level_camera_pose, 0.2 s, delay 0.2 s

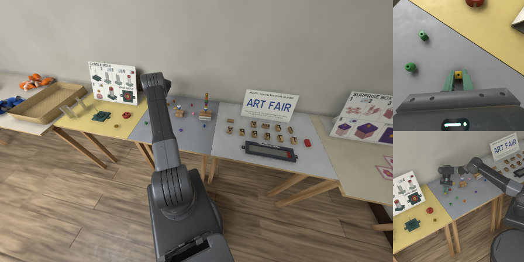R -320 714 801, -44 86 -24, -48 0 88, 17. Base. Camera 733, 0 77 63, 100 0 0
R420679450456586476452500588017 B500500500

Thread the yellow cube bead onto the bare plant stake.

R421675450455586478456500590000
